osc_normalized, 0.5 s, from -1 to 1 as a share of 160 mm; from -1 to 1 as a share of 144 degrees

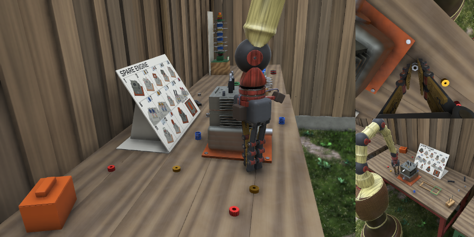R 484 93 24, -1 0 -100, -65 76 0, 15. Base. Camera 446 755 381, 32 -89 -33, -95 -31 -7

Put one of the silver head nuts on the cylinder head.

[0.001, -0.006, 0.421, 0.000, -0.001, 0.037, 0.87, 0.000, 0.000, 0.000]
